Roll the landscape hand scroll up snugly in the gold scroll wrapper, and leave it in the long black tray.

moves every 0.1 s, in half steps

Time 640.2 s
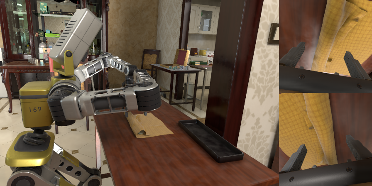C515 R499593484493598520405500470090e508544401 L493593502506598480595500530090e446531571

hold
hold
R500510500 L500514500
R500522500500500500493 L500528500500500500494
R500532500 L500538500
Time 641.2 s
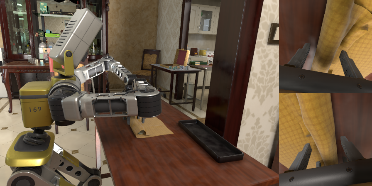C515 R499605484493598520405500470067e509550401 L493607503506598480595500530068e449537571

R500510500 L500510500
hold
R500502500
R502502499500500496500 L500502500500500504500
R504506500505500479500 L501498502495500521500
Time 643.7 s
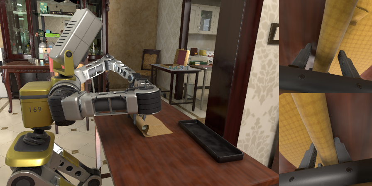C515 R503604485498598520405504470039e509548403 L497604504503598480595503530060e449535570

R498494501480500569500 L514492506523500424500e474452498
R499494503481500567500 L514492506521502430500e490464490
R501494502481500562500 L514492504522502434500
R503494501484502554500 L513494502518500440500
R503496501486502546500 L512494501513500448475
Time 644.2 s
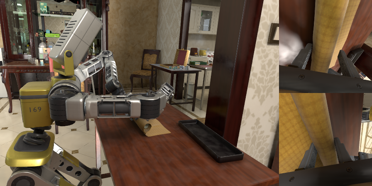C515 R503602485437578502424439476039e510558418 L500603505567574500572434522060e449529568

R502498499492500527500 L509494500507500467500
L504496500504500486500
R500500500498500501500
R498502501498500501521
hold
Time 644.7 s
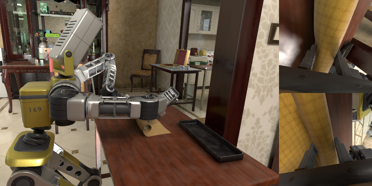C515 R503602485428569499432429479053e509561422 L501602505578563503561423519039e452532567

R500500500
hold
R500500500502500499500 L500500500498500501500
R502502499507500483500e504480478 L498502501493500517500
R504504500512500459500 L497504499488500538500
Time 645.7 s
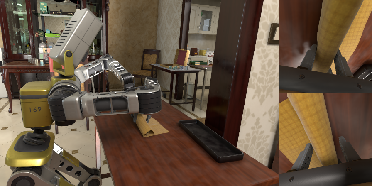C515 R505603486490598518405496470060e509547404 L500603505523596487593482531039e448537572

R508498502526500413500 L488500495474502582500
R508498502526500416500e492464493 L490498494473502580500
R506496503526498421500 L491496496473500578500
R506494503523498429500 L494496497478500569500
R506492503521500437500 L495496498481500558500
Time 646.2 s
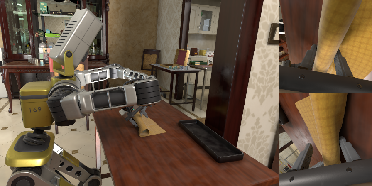C515 R507603486553576538426563476060e507541403 L498602504459584465582550526039e462550561

R504492503515500456475 L495496498488500541500
R499496503508500480500 L497498499494502519500
R501498502
hold
hold
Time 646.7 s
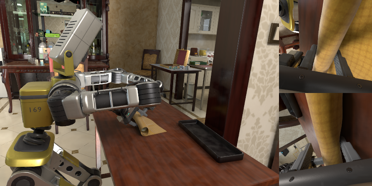C515 R508602486570556544445582483060e508544408 L497602504440569459568571521039e465555556

hold
hold
hold
R500498500500500500495 L498502501500500500521
hold
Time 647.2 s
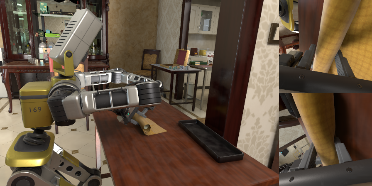C515 R508602486570557544445582483040e508544408 L497602504440569459568571521044e465555557

L500500500
hold
R500502500497500511500 L502502499505500488500e495482507
R498504501491500530500 L503504501512500467500
R497504499486500546500 L504504503516500446500
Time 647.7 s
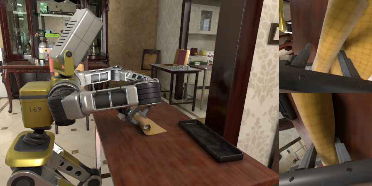C515 R508602486561568540434572479040e508543406 L498603504453580464578557525060e463551559

R496504497482500560500 L506502503521500432500e448448555
R494504497479500570500 L508502502524500422500
R492500498477500576500 L509502504527500415500
R490500498477500576500 L508500502526500416500e449448532
R488500499480500572500 L507498501524500422500e462448514
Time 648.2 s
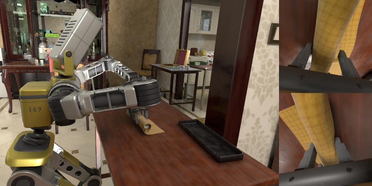C515 R506603486504597522405511470040e507541401 L500603505523596486594482530060e449538571

R490500498481500567500 L505498502522502427500
R492500498481500562500 L505498502522502431500
R492498498483500561500 L507494501521500432500
R492498498484500556500 L507494501518500436500
R495498498485500549500 L506494499516502441475
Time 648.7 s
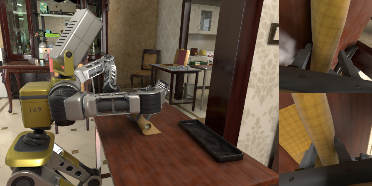C515 R504602485450587506416453473040e510552412 L501602506575566502564426520059e449536570

R496498500490500532500e501518536 L504492498511502460500e529520478
R498498501496500514500 Le512504489
R500498500
hold
L502500499501500497495
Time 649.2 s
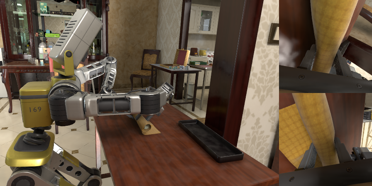C515 R504602485442581504421445475040e510554416 L501602505582557504555418517040e453538568

hold
hold
R500500500499500503520 L502498499500500500500
hold
hold
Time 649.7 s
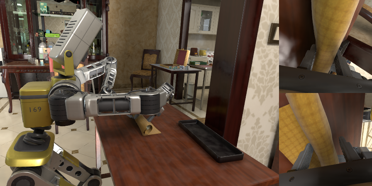C515 R504602485441581504421444475060e510554416 L502601505583556504555418517040e453538567

hold
hold
R500502500503500485500 L498502501497500511500
R503502501511500465500 L498504501494500526500
R504502500516500449500 L498502501488500538500
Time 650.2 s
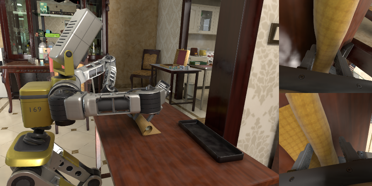C515 R504603485456589508413460472060e510552413 L501602505575567502565426519040e451537569

R507502501519500438500 L496502500484500547500
R508502502521500430500e489450449 L495502498482498555500
R510500502524500422500 L494500497482498560500
R510498502526500421500 L494500497480500560500
R508496502524500422500 L494502497480500560500
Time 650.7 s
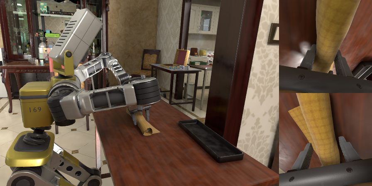C515 R507603486523593528409531472060e507540401 L500603505531594489592473529039e446532571

R506496503523500424500 L492502498481500558500
R505496504522498427500 L492502498482500555500
R504494503521500437500 L492500498483500550500
R504492503517500448475 L494498497486500542500e528520480
R504494503512500467500 L496498497491500525500
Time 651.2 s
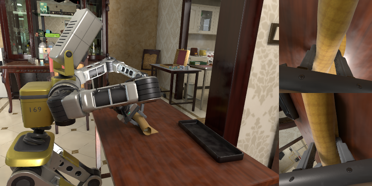C515 R507602486568559543442580482040e508540407 L499602505488596474593520530039e453538568

R502496504506500486500
L497500499499502503500
L497500499501502502520
hold
hold
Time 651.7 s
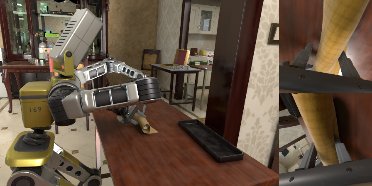C515 R508602486570556544445582483039e508541409 L499603504485595474593522530060e454539567

hold
hold
R500502500493500517500 L503502501506500481500
R499504498486500542500 L505502502513500457500
R496502497482500560500e493492449 L506500503520500440500
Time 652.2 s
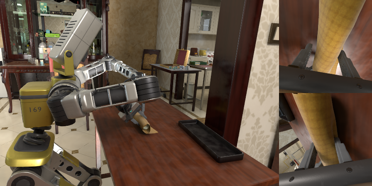C515 R507602486557572539430567477039e507539406 L500603505506598481595500530060e451537569

R495502498480500569500e503534455 L506500503522500431500e463450511
R493502499481500571500e509558475 L506498503521500430500e472448499
R491502496479500568500 L505496502521502432500
R491502496480500565500 L505496502521502437500
R490500498482500564500 L507496501519500438500
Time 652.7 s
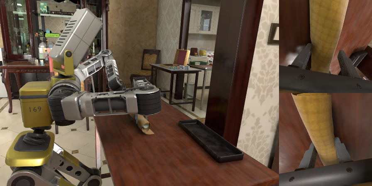C515 R506603486501598522405507470039e508548401 L501603506563578499576439523060e447527569

R493500499481500562500 L509494500518500436500
R493498499486500550500 L506492499513500448475
R496498500494498526500 L504494498506500472500
R497500499
hold
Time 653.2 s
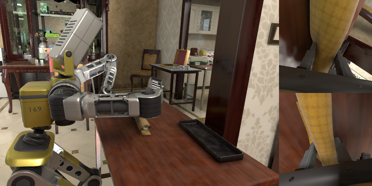C515 R505602486473595514407477471040e510552407 L501602505583556504555418517040e454534565

hold
hold
R497502499500500500520
hold
hold
hold
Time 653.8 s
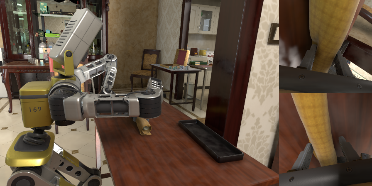C515 R505603486473595514407477471060e510552407 L502602505583556504554418517040e454534565

R500502500502498487500 L501500502497500511500
R504502500510500463500 L498502501491500534500
R507500501517500443500 L496504500485500553500
R507500501519500433500 L495502498479500563500e461484525
R507498501521500430500 L496500497478498564500e479522529
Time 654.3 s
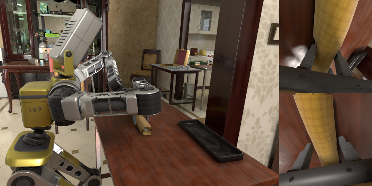C515 R506603486516595526407523471060e508548401 L501603506554584496582449526040e447529569

R508496502522500427500e495474491 L494502497478498569500e501550522
R508496502523500424500 L491502496477500571500
R504496512522500427500 L491500496476502570500
R498492526522498434500e507514569 L491498496479502563500
R492492540517498455500e504512580 L492500498485500544500
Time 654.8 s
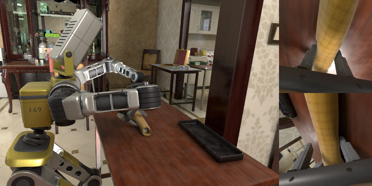C515 R506602489567560543441579481060e509546407 L499603505496597477595511530040e452540570

R487496548508500480475 L496500497492500518500
R488498538
hold
hold
L499502494500500500520
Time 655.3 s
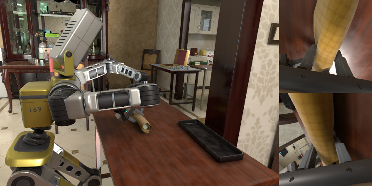C515 R505602495570557543445581482040e509548418 L499602505492597476594516529040e453541569

L499504494
hold
hold
hold
R500500500498500505500 L498490508
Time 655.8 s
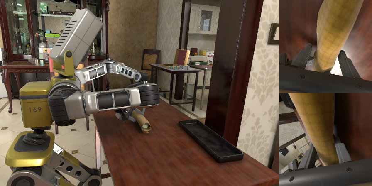C515 R505602496570557544445581482040e509548418 L499603505492597476594516529060e453541569

R500500500496500514500 L498476522
R499502498492500527500 L497462533
R497504499487500543500 L496454539502500499507
R496502497484500551500 L496452543506500494500
R496502497484500554500 L495452546510500488516
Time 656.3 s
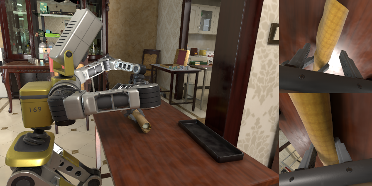C515 R504603495545582535420555475040e509546412 L498591514495598478595512530078e447538573

R495490498485500549500 L494452548511498487500
R493474499490500537500 L494454548513498486510
R496452497494500526500 L492454549513500486500
R502432495493500522500e493468495 L490454549513500486510e460476514
R511426483496500514500e492464484 L493456551513500486500
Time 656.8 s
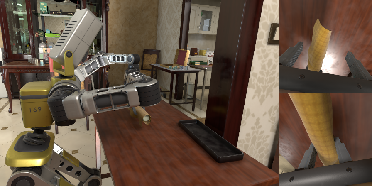C515 R504591494519594528408527471040e508542409 L496579528508599490595495531098e436532578

R523432467498500505500 L496458552513500486510
R540450452 L502462555513500486500
R549470440 L506462558513498486500
R550484437 L511466555513498486500
R545492440 L516472551513500486500
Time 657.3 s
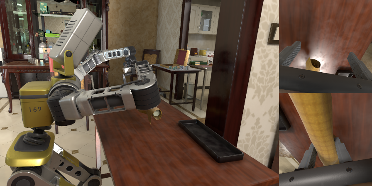C515 R515581480518594528408526471040e506540395 L497569543521598502593479530108e427530581

R539496450 L515478544513500486500
R529496462 L514484535513500486500
R519496476 L510490522509500491500
L505498509504500495500
R501500497 L501500502
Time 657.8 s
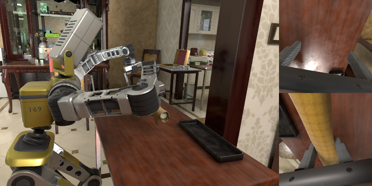C515 R521580473518594528408526471040e504542387 L500566549530595509591469528108e424530583

hold
hold
hold
hold
R523500497500502496500e498496496
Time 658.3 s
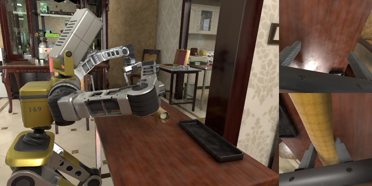C515 R521580472518594527408526471040e504542387 L500566549530595510591469528108e424530583

R550500492502502492500e496498493
R577498486504502491500
R596498481504502491500
R605498480502504490500
R607498479502504490500
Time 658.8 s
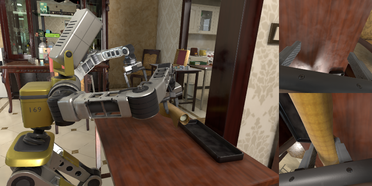C515 R542580469526592529409533474040e504544386 L500566549530595510591469528108e424530582

R605498480503504489500
R607500479503504489500e508506519
R607498479503502489500e510502527
R605498480503502489500e511502533
R605500480503504489500
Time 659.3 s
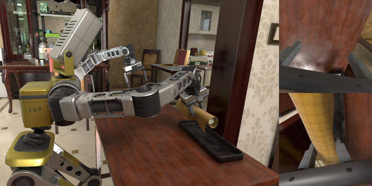C515 R574580462535589531412542478040e506546392 L500566549530595510591469528108e424530582

R606502482502504490500
R601510485502502487500
R591524488503502489500
R566538492502504492500
R536550499
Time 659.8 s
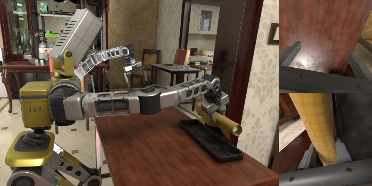C515 R597587459542585531415549481040e509550409 L500566549530595510591469528108e424530583

R504556500498500505500
R479558495497500515500
R463554495496500518500
R460550492494500519500
R460542492495500521500
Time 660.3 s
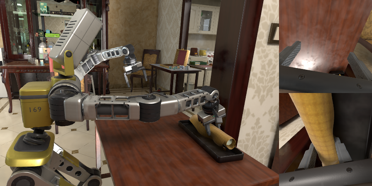C515 R590602457530591528409536479040e510556408 L500566549530595510591469528108e424530583

R462532493497500520500e500504491 Le502500499
R469524494496500518500
R477516494497500515500
R483508498498500510500
R492504498498500505500
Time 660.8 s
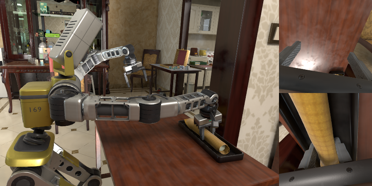C515 R583607456518595525405523479040e510557408 L500566549530595510591469528108e425530583

hold
hold
hold
R498500501500500500515
hold
hold
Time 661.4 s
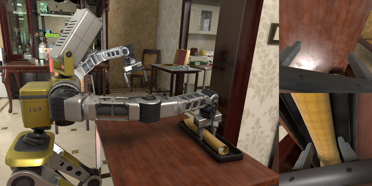C515 R583607456517595525405523479055e510557408 L500566549530595510591469528108e425530583

hold
R500498500
R499482498
R497462495
R491436487
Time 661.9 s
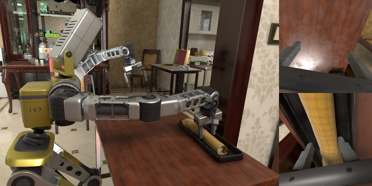C515 R583604456517595525405523479055e510556408 L500566549530595510591469528108e425530583

R483418477500500500504
R473414462
R462420450501500502514e483462430
R453430437
R446442429500498500514
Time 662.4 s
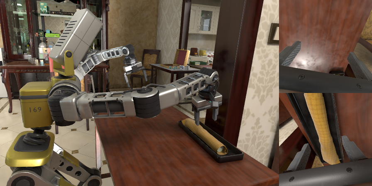C515 R574582444517595525405523479072e506546392 L500566549530595509591469528108e425530583

R448452432
R456460442499500503514
R466468457
R474478468
R486488482500500500500
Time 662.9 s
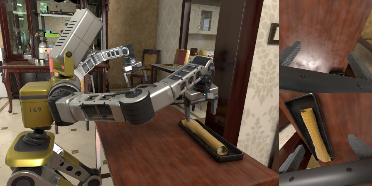C515 R563571430517595525405522478100e500544376 L500566549530595509591469528108e425530582

hold
hold
hold
hold
hold
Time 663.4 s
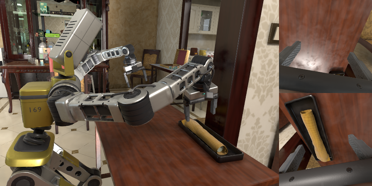C515 R563571429517595525405522479100e499544376 L500566549530595510591469528108e425530582

hold
hold
hold
hold
hold
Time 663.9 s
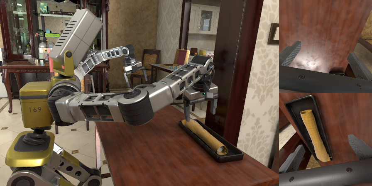C515 R563571429517595525405522479100e499544376 L500566549530595510591469528108e425530582

done
